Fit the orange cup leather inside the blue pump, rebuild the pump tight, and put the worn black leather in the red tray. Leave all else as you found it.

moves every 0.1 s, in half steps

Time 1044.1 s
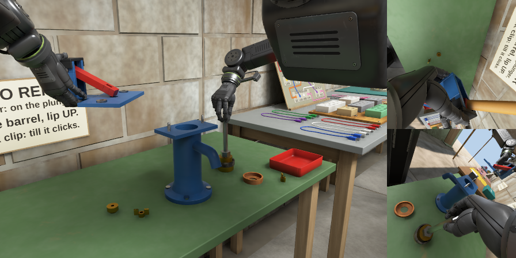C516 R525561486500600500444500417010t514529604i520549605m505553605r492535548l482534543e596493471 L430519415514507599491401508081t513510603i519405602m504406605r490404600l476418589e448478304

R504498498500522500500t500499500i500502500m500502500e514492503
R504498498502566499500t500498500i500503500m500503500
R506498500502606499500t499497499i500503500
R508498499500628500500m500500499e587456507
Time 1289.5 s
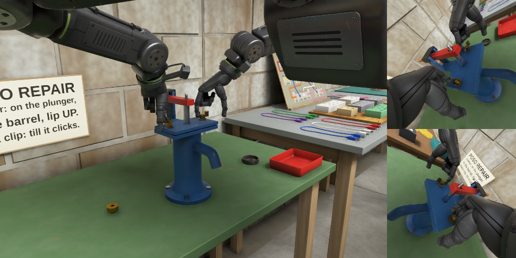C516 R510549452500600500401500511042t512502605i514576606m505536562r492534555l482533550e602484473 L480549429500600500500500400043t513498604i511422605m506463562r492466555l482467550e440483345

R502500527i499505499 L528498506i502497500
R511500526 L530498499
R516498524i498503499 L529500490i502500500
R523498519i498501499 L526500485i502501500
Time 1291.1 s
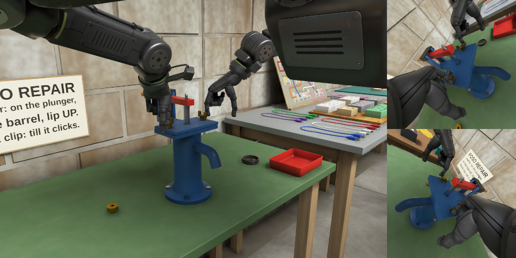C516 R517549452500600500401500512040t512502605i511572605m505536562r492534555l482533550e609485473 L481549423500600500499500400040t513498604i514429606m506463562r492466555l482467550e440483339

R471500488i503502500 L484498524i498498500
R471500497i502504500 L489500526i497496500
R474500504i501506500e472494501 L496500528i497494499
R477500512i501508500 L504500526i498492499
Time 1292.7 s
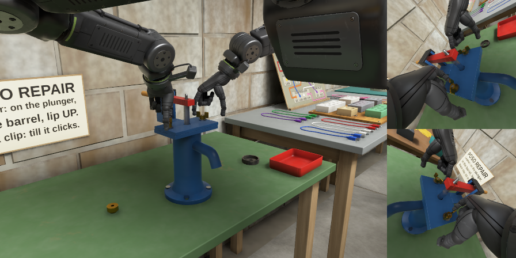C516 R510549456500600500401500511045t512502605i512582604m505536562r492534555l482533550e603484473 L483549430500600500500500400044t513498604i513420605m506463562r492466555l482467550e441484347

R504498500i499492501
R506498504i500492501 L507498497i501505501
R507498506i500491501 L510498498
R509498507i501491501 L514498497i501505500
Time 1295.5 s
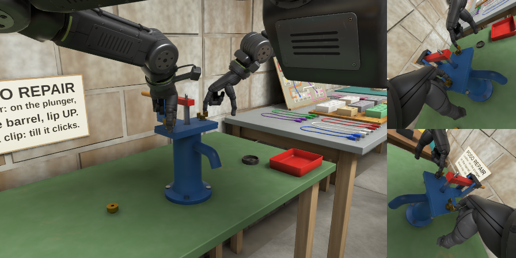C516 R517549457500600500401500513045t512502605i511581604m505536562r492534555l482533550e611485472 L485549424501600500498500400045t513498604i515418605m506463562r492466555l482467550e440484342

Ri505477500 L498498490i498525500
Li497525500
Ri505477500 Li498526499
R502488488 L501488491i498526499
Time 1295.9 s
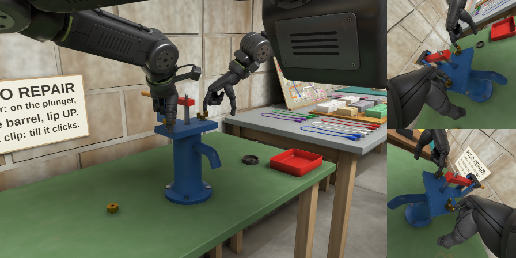C516 R517549457500600500401500513044t512502605i512579605m505536562r492534555l482533550e611485472 L485549424501600500498500400044t513498604i514420605m506463562r492466555l482467550e440484342

R497474493i504477500 L504474494i498527499
R506456498i504476500 L491460495
R523438499t500498500i503480500 L468450490i499519500
R555432501t500492500i503490502 L430460483t500496500i500503500
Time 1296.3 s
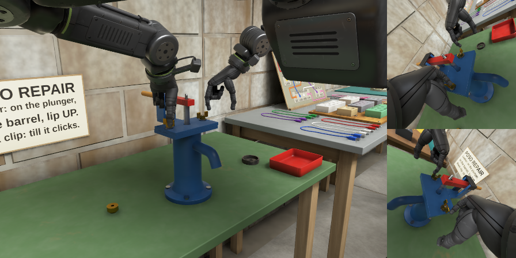C516 R518544458500600500401500513036t512501605i516562606m505536562r492534555l482533550e612482473 L484544424500600499498499400036t513498604i511437605m506463562r492466555l482467550e440481341

R580436515t500488499i499518501 L398482484i501487500
R598446529i497527498 L380502491t500496500i501486500
R605450535i497522496 L371510492t500496500
R596456529e601474463 L375522491t500495500i500497500e504494462
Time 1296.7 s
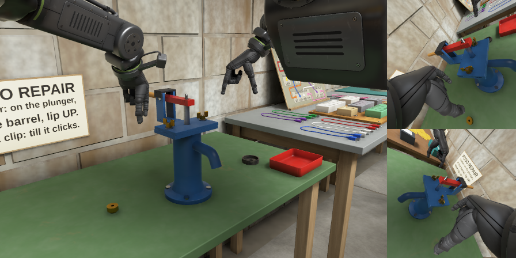C516 R533533461500600500401500512058t512490603i514584605m505536562r492534555l482533550e629476469 L466543422501600500499500400038t513493604i513424606m506463562r492466555l482467550e440479330

R579464519 L384540487t500498500i500502500e502498480
R551476509 L403568486501498502500i500499500
L424592488501494502500t500498500i500505500
L449612493501494502500i500504500
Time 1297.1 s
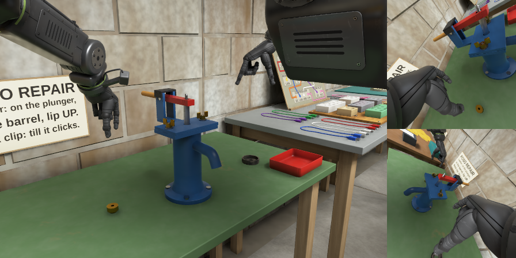C516 R543529463500600500401500512060t512490603i513588604m505536562r492534555l482533550e640474464 L448553420501600500500500400035t513491604i513424606m506463562r492466555l482467550e441480328

L474624495501494502500
L493628499501494502500t500495500i500503500
L503630497501494502500t500501500i500499500
L506628498501494502500t500501500i500504500
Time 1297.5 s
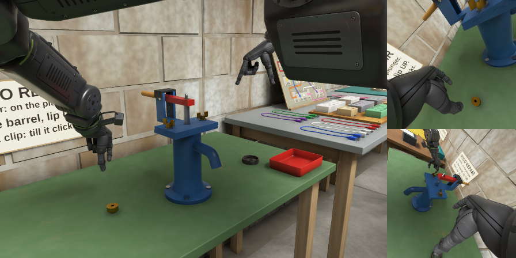C516 R543529464500600500401500512060t512490603i513588604m505536562r492534555l482533550e640474464 L444571420501600500503500400029t513487605i513429606m506463562r492466555l482467550e441489334

L506626498501494502500t500498500i500503500
L506610498501494502500t500501500i500499500
L506590498t500501500i500502500
L506558500
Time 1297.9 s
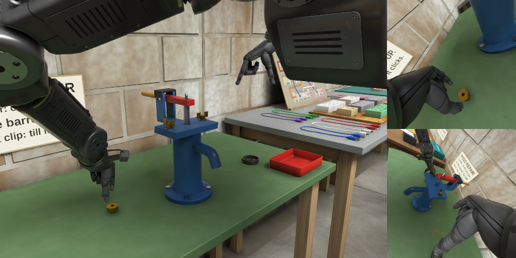C516 R543529464500600500401500512060t512490603i513588604m505536562r492534555l482533550e640474464 L444594419500600500507500400030t513488605i513430606m506463562r492466555l482467550e444501340

hold
hold
L502500499
hold
R502498499
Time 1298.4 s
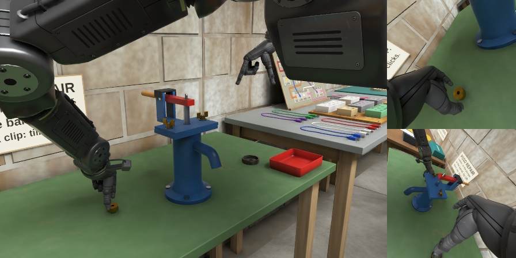C516 R543529464500600500401500512060t512490603i513588604m505536562r492534555l482533550e640474464 L445597420500600500507500400029t513489605i513432606m506463562r492466555l482467550e445504341

hold
hold
L501508497
L501518497
L501526497
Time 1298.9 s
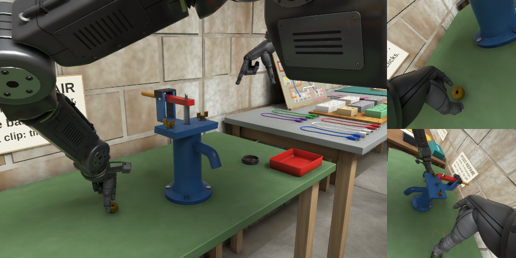C516 R543529464500600500401500512060t512490603i513588604m505536562r492534555l482533550e641474464 L444599419500600500507500400029t513489605i513432606m506463562r492466555l482467550e445505341

L501528497
L502520499
hold
hold
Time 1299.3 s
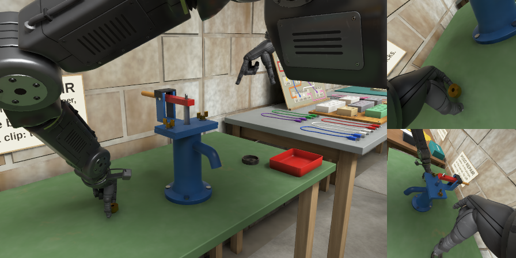C516 R543529464500600500401500512060t512490603i513588604m505536562r492534555l482533550e641474464 L444603419500600500507500400029t513489605i513433606m506463562r492466555l482467550e446507342

hold
Lt500499500i500501500
Lt500495500i500505500
Li500505500
Lt500495500i500506500
Lt500496500i500506500
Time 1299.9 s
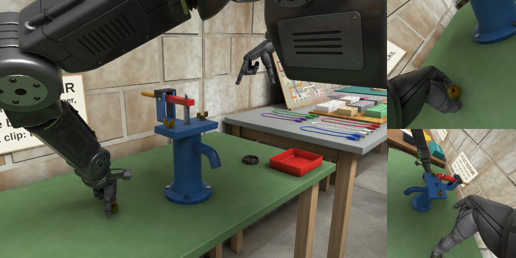C516 R543529464500600500401500512060t512490603i513588604m505536562r492534555l482533550e641474464 L444603419500600500507500400022t513485605i513437606m506463562r492466555l482467550e446507342

Lt500496500i500507500
Lt500496500i500507500
Lt500496500i500507500
Lt500499500i500504499
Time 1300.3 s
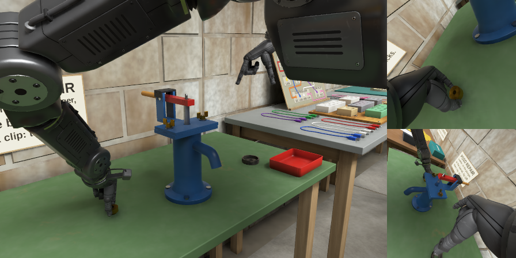C516 R543529464500600500401500512060t512490603i513588604m505536562r492534555l482533550e641474464 L444603419500600500507500400016t513481605i512443606m506463562r492466555l482467550e446507342

Lt500493498i501509497m500500499r500500499l500500499
Lt501486497i502513496m500500497r500500497l500500498
Lt501483495i502515495
Lt501484496m500500497l501500498
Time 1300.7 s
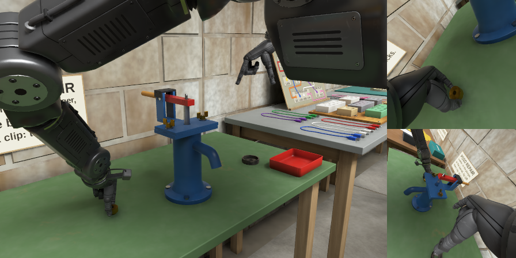C516 R543529464500600500401500512060t512490603i513588604m505536562r492534555l482533550e641474464 L444603419500600500507500400014t513481604i513445605m506463560r492466553l482467548e446507342

Lt501484496i503515495m500500497r500500498l501499498
Lr500500498
Lm500500497r500500498l500500498
hold
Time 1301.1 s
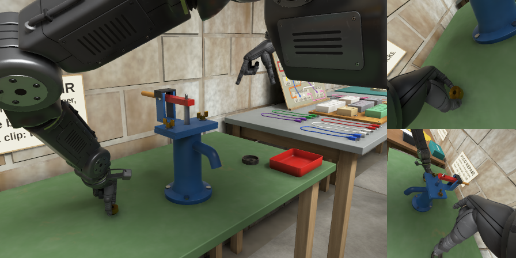C516 R543529464500600500401500512060t512490603i513588604m505536562r492534555l482533550e641474464 L444603419500600500507500400014t513480604i514445605m506463557r492466551l483466546e446507342

Lm500500498r499500498l500500498
Lm500500498r499500498
L502490499
L502466499
L501436497m500499499r500499499l500499499e481454486
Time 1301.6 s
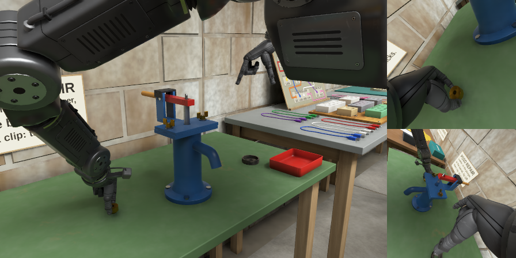C516 R543529464500600500401500512060t512490603i513588604m505536562r492534555l482533550e641474464 L444601420499600500507500400014t513480604i514445605m506463554r491466549l482466544e446506342

L501404497
L501382497
L504368498
L504364498
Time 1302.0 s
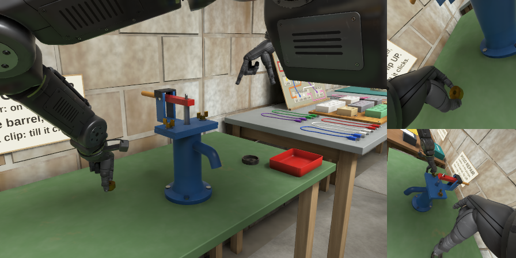C516 R543529464500600500401500512060t512490603i513588604m505536562r492534555l482533550e641474464 L444583420499600501507501400014t513480604i514445605m506462553r492465548l482466543e442494336

L504364498t502484496i501515495r500499499l500499499
L504364498
L504364498
L504364498
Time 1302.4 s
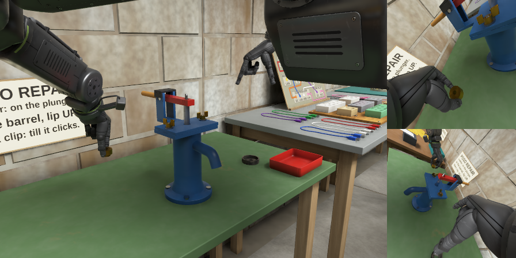C516 R543529464500600500401500512060t512490603i513588604m505536562r492534555l482533550e641474464 L444560420499600501507501400015t514481604i513445605m506462553r492465547l482465543e441484329

L507364501
Re500500500 L516366507e501458482
L531370513e501460497
L549380523
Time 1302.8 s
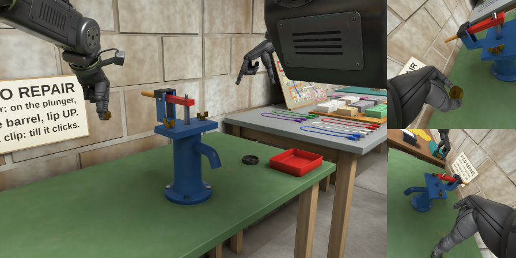C516 R543529464500600500401500512060t512490603i513588604m505536562r492534555l482533550e641474464 L446538421499600501507501400014t514481604i513445605m506462553r492465547l482465542e441477324

L571398536
L590420545
L606444554
L614466557e497474592
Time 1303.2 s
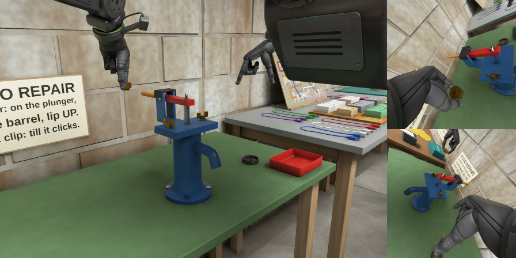C516 R543529464500600500401500512060t512490603i513588604m505536562r492534555l482533550e640474464 L460523428499600500507500400014t514481604i513445605m506462553r492465547l482465542e440472332

L619486559
L619496559
L619502559
L612504556
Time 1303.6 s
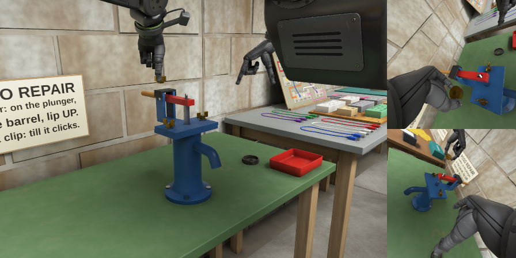C516 R543529464500600500401500512060t512490603i513588604m505536562r492534555l482533550e641474464 L477521437499600500507500400014t514481604i513445605m506462553r492465547l482465542e441469351

L594504545e524492596
L570502534e524492574
L542500517e516494543
Lt500484496r500499500e505504517
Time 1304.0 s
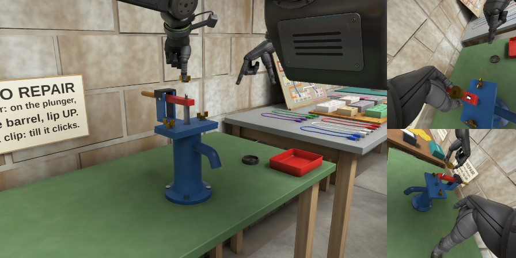C516 R544529464500600500401500512060t512490603i513588604m505536562r492534555l482533550e641474464 L493522445499600500507500400014t514481604i513445605m506462553r492465547l482465542e445468365

hold
hold
hold
hold
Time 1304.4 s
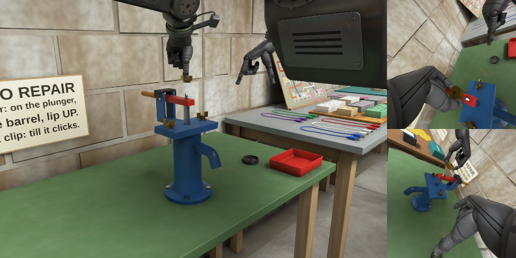C516 R543529464500600500401500512060t512490603i513588604m505536562r492534555l482533550e641474464 L494522445499600500507500400014t513481604i513445605m506462553r492464547l482465542e445469366

hold
L497516497
L497532497
L497540497
L497534497
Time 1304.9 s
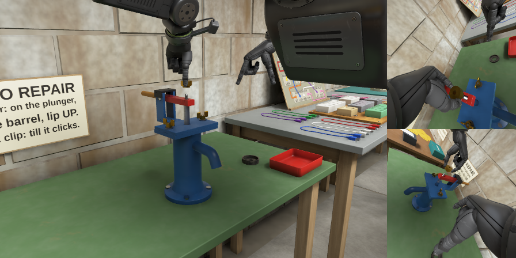C516 R543529464500600500401500512060t512490603i513588604m505536562r492534555l482533550e641474464 L493526445500600500507500400014t513481604i513445605m506462553r492464547l482465542e445471366

L498522496
L501512497
L501506497
L501504497
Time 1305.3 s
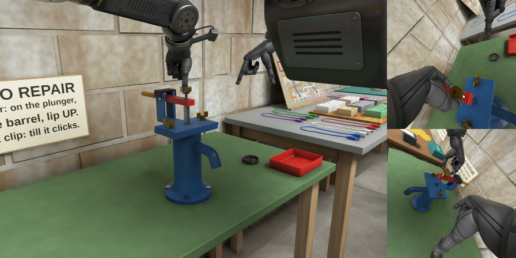C516 R543529464500600500401500512060t512490603i513588604m505536562r492534555l482533550e641474464 L493530445499600500507500400014t513481604i513445605m506462553r492464547l482465542e445473366

hold
hold
hold
hold
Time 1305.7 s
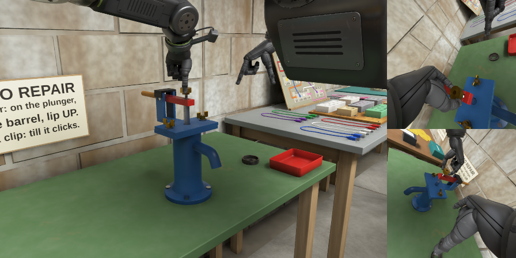C516 R543529464500600500401500512060t512490603i513588604m505536562r492534555l482533550e641474464 L493530445499600500507500400014t513481604i513445605m506462553r492464547l482465542e445473366

hold
hold
hold
L501504497
L501508497
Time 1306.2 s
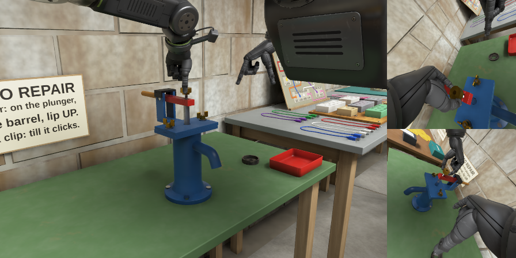C516 R543529464500600500401500512060t512490603i513588604m505536562r492534555l482533550e641474464 L493530445499600500507500400014t513481604i513445605m506462553r492464547l482465542e445474366

L501512497
L499512498
L499508498
hold
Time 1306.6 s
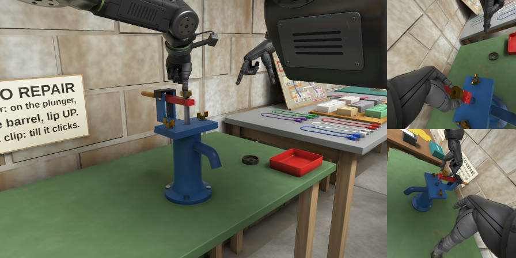C516 R543529464500600500401500512060t512490603i513588604m505536562r492534555l482533550e641474464 L493532445500600500507500400014t513481604i513445605m506462553r492464547l482465542e445475366

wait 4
L497500499
hold
Lt499484496
L498500496
hold
hold
Re500500500 L501500497500538500500e495488489
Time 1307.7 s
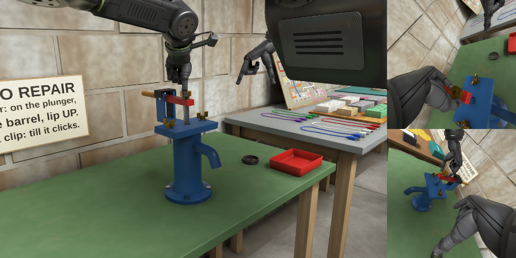C516 R544529464500600500401500512060t512490603i513588604m505536562r492534555l482533550e641474464 L493533445499600500507500400014t513480604i513445605m506462553r492464547l482465542e445475366

L501500497500578500500
L499500498500608500500
L500500500502616499500
L498500501501618497500
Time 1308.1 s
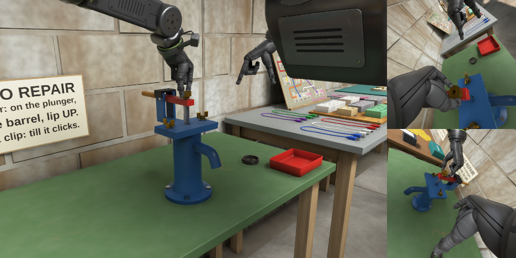C516 R544529464500600500401500512060t512490603i513588604m505536562r492534555l482533550e641474464 L493533445499600499456498410014t513479604i512444605m506462553r492464547l482465542e444472363

L501500502501620497500
L500500500503620497500
L502500499503622497500
L503500497500622496500e538532575
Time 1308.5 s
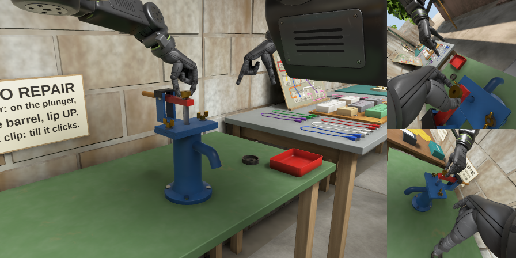C516 R544529464500600500401500512060t512490603i513588604m505536562r492534555l482533550e641474464 L493533446499600500413499451014t513479604i512444605m506462553r492464547l482465542e446479369

L503500497498616496500e544500581
L503498497499582498500e536478567
L501498497t500490498i502513497
Lt500496499i501504499
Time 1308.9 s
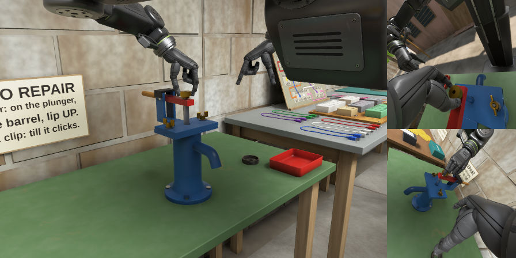C516 R544529464500600500401500512060t512490603i513588604m505536562r492534555l482533550e641475464 L494533446500600500400500508014t512479604i512444605m506462553r492464547l482465542e452478380

L498500496t500501500i500499500
L498500496500500500500t500501500i500499500
L499500498500490500500t500502500i500499500
L499500498500452500500t500503500i500499500e482486466
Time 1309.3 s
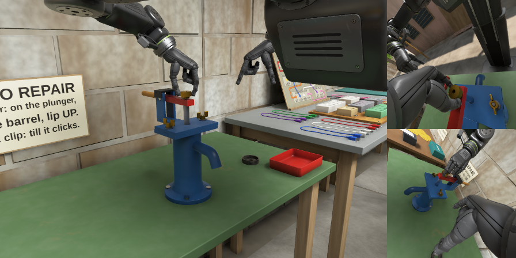C516 R543529464500600500401500512060t512490603i513588604m505536562r492534555l482533550e641475464 L494533445500600500400500510017t512480604i512440606m506462553r492464547l482465542e452477380

L498500496501408502500t500505500i500495499m500500501r500501501l500501501
L498498494501376502500i500495499m500501504l501502502
L500498494502366499500i500497500m500502506r500502505l500501503e471438430
L500496496503374497500m500501506r500501503l501502504
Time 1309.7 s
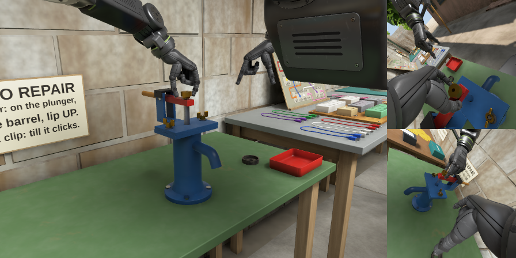C516 R543529464500600500401500512060t512490603i513588604m505536562r492534555l482533550e641474464 L493533445498600499413498451023t512485604i512436605m506463557r492465549l482466544e447471369

L503494497505386496500m499500505r500501506l500501505
L505496496503398497500e506440489
L507496495501398497500m500500502e500490496
L503498497501392497500l500500501
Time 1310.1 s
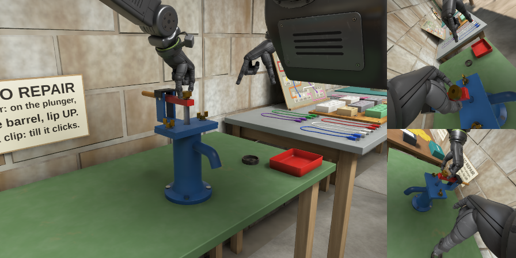C516 R544529464500600500401500512060t512490603i513588604m505536562r492534555l482533550e641474464 L493533445499600499453499412023t512485604i512436606m505463561r492466554l482467549e447460366

L500496500504380500500m500500501r500500501
L499494503504370500500e520522554
L501494502504362500500e542492582
L503496501503358501500e574448606
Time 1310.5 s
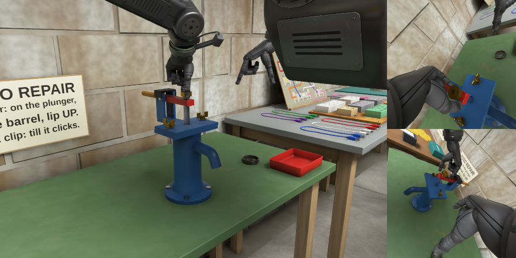C516 R543529464500600500401500512060t512490603i513588604m505536562r492534555l482533550e641474464 L494533445501600499531498405023t512485604i512436606m505464562r492466555l482467550e449464373

L500498500502358504500e604416617
L499498498500358504500i500502500e630404615
L497494499500386504500t500495500i500506500e616420586
L498494496500430504500e581446551
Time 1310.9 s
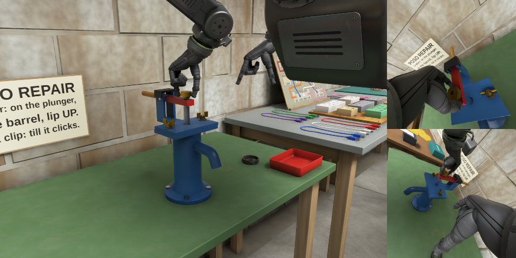C516 R544529464500600500401500512060t512490603i513588604m505536562r492534555l482533550e641474464 L494533445501600500586499449022t512485604i512437606m505464562r492466555l482467550e467450391

Li500506500e546468522
Lt500496500e525478509
L497498497500500500500t501497500i501505499
Lt501492498i502509497m500500498r500500498l501500499
